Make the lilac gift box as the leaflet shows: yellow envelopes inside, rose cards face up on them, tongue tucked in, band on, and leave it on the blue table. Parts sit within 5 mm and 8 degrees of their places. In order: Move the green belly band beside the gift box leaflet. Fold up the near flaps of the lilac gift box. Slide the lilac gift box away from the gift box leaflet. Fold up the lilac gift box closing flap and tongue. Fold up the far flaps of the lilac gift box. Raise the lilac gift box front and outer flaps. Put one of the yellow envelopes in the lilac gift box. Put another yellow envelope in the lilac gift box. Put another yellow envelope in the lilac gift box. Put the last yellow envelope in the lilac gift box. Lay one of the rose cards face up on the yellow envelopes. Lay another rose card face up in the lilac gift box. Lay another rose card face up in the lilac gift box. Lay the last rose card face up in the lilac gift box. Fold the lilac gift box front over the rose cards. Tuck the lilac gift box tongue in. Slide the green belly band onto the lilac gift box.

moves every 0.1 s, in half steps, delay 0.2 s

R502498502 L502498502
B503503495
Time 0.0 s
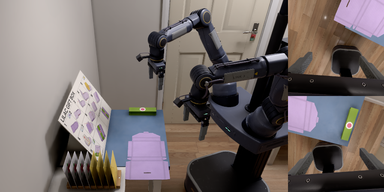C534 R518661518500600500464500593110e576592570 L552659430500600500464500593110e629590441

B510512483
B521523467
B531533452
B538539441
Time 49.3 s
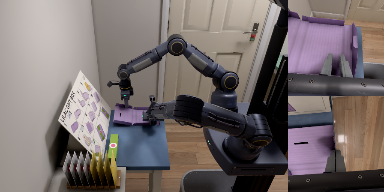C534 R479713540499600500497500600001e544616541 L515717514498576565600500503016e542626419

R526470500499500567500
R528474497497498567500
R530478497497498565500
R532480499499500563500
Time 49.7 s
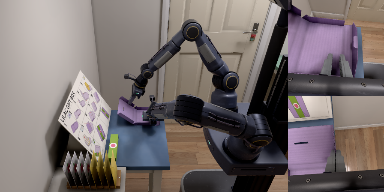C534 R483707540452588499498500600001e561598543 L515717515498576565600500503016e542626419

R532484499498500561500
R532488499498500559500
R530494499498498559500
R528494499499498555500
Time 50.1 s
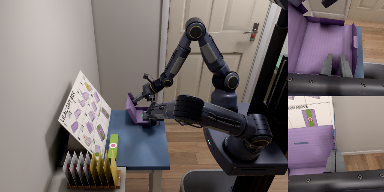C534 R489704540418558498497501600001e565595539 L515717514498576565600500504016e542626419

R522496498498500539500
R510494498499500516500
hold
hold
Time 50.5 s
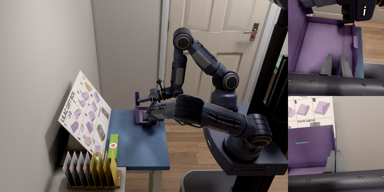C534 R494704540405530497497501600001e551607538 L515717514498576565600500504016e542626419

hold
R491498497501500482500 L504488497
R479498497500500462500 L501462494496500499503
R473498498501500447500 L485422472491496497500
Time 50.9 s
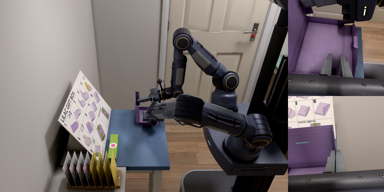C534 R494703540405530497497500600001e550608538 L515717514497576565600500504016e542625419

R474504500500500441500 L469396446487490494500
R475508498500500441500 L469388416482486491500
R481510495501500445500 L488398393478484490500
R487508474503488459500 L512418370478484490500
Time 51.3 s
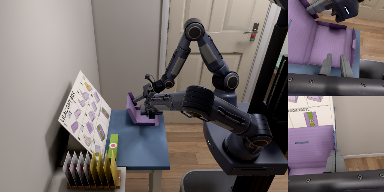C534 R488704540422562497497501600001e564596540 L511701507497580559600498508019e549616417

R491506447504472473500 L533438359480484489500
R495504422503462483500 L544452353480484489500
R497504409504456487500 L548456352480486489500
R499504401502452489500 L549456348480486489500
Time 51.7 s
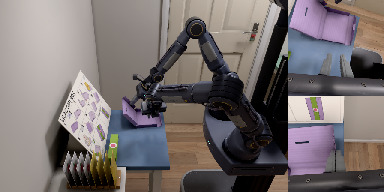C534 R485705533441581491485500599001e566595544 L514685480497588547598492521019e567600407

R500502403503452491500 L547460348480486489500
R506500402503452491500 L543466347478484490500
R511500397503452493500 L536476342478484490500
R517502396503452495500 L523488338478486490500
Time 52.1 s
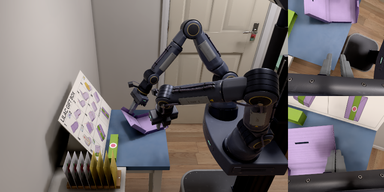C534 R484706513453585476454500589001e562599550 L524676450499594534594489532019e588591400

R521502395503452495500 L515500335480486489500
R523502399503454495500 L511508336480486489500
R523502407503456495500 L509508336480486489500
R521500423504464497500 L506508347480486489500
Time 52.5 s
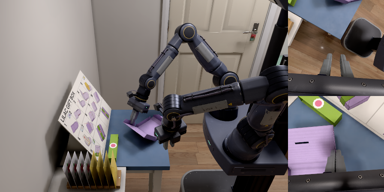C534 R488706491467588465427500568001e556604550 L529674417503598521589488544019e600588399

R515500445502474498500 L506508369482488491500
R509498472500486498500 L507506408487492494500
R505498491500494500520 L505502436489494498500
L503500469
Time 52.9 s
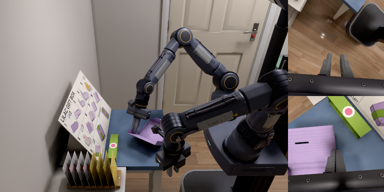C534 R491707477478589460413501549001e550609546 L530676388508599509584488553019e598590396

hold
hold
hold
hold
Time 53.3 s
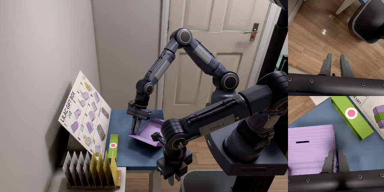C534 R492707476479589460412500548017e550610546 L530676382509599506583489555019e597591395

hold
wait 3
L502498500
hold
hold
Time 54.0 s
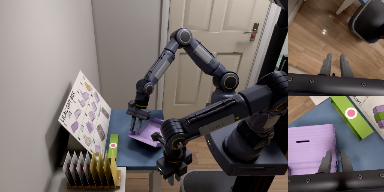C534 R492707476478589460412500548020e550610546 L530676382509599506583489555019e597591395

hold
R509474515
R519446527498500500540
R551426538496498501540
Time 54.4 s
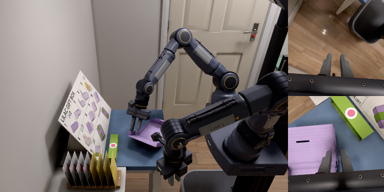C534 R492707476478589460412500548020e550610546 L530676382509599506583489555019e597591395

R586426542496496501540
R621444542494494503540
R636466536492492503540
R643480532492490503540
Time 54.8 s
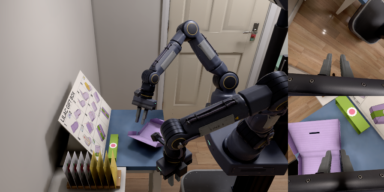C534 R501694483478588458412501547027e561600554 L530676382509599506583489555019e597591395

R643480530492490503540
R632482526492490503540
R614484523492492503500
R586490518494494503500
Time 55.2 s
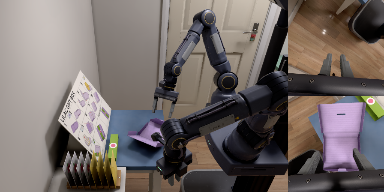C534 R529688490478585452409500542084e583591565 L530676382509599506583489555019e597591395

R559494512
R527496504498496500500
R510498500
hold
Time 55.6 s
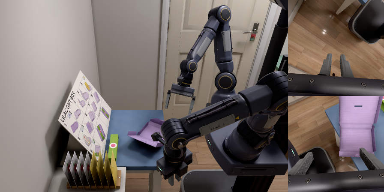C534 R547686494478583449408499538110e601587568 L530676382509599506583489555019e597591395

hold
B500500499
B501504493
B502510480
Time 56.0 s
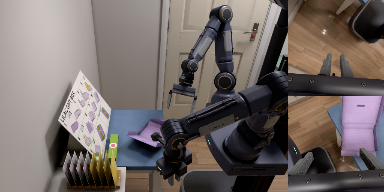C534 R548686494479583448407500537110e602587568 L530676382509599506583489555019e597591395

L502500500500500498500 B504518465
B506525452
L502500498500500500500 B508530441
L500500500 B510535431
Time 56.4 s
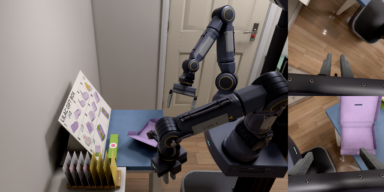C534 R548686495476583449409500542110e605587566 L524676384509599506586489551019e591591393

B510537426
B511540422
L502498500 B511539422
B511538425
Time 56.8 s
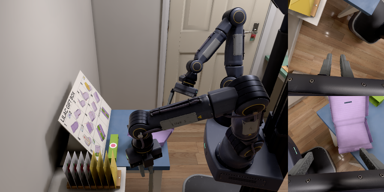C534 R547686496467583454418500558110e617587555 L503676392510599504593489534019e571591389

B509534433
B508531439
B506524453
B504517466
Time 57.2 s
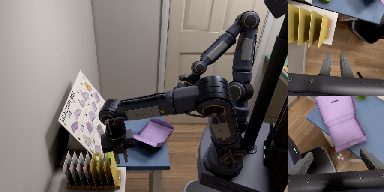C534 R547686498458583462433500574110e627587541 L482676405511599501598489513019e547591388

B502510480
hold
hold
hold
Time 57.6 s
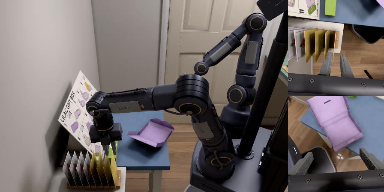C534 R547686499455583467441500581110e632587533 L472676414511599500599489503019e536591389

hold
hold
L500518502
L499536504500502500500
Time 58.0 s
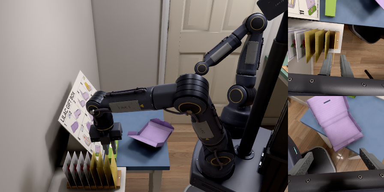C534 R547686499455583467441500581110e632587533 L472676414511599500599489503019e536591389

L503546504500502502500
L506542501501502504500
L512540498501500506500
L512538498499500506500
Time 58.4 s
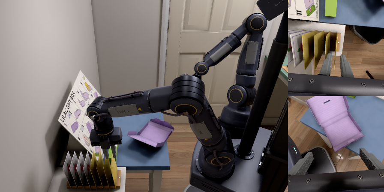C534 R547686499455583467441500581110e632587533 L472683414510599500599490502019e533592390

L510524500
hold
L502498500
hold
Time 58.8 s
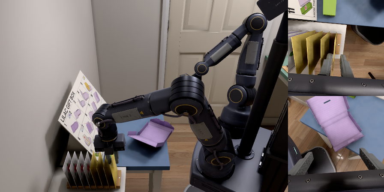C534 R547686499455583467441500581110e632587533 L474690414508600500600492502019e533593389

hold
hold
L502498500500500500481
hold
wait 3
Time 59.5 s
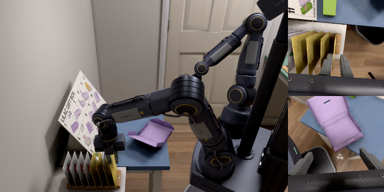C534 R547686499455583467441500581110e632587533 L474690414508600500600492502011e533593389

hold
L500482500
L498452500
L503420516501502492500
L516400544500504478500
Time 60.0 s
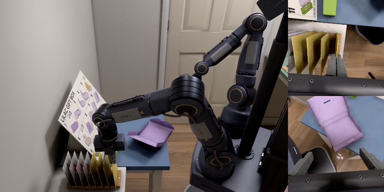C534 R547686499455583467441500581110e632587533 L474689414507600500600493502000e533592389

L531406576497512472500
L552434601496524474500
L568462614497534480500
L575476619497536482500
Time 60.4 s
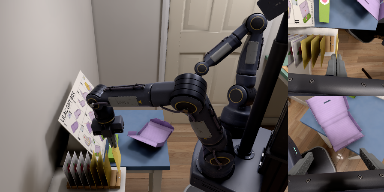C534 R547686499455583467441500581110e632587533 L476671422519598499598481498000e533592392

L575482619495536483500
L575484619495534483500
L575492619495534485500
L577504617497532482500
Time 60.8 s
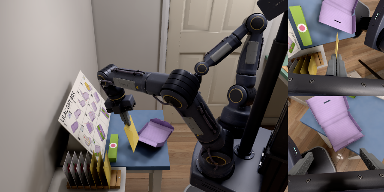C534 R547686499455583467441500581110e632587533 L489665446530595490592468476000e528593400

L576528611495526481500
L572554599493512481500
L567568582491504481500
L558570567493500483500
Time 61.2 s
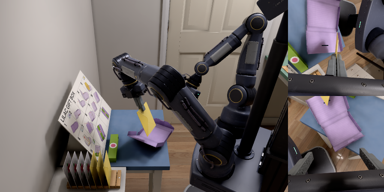C534 R547686499455583467441500581110e632587533 L504666470538590479580456458000e520598416

L545560551494498487500
L530542533497498492500
L517524519499500496500
L507510507500500498500
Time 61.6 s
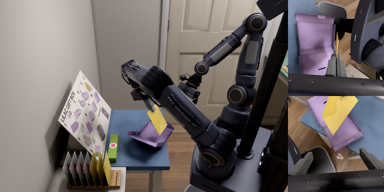C534 R547686499455583467441500581110e632587533 L516680485548583473573444460000e513607431

hold
hold
hold
hold
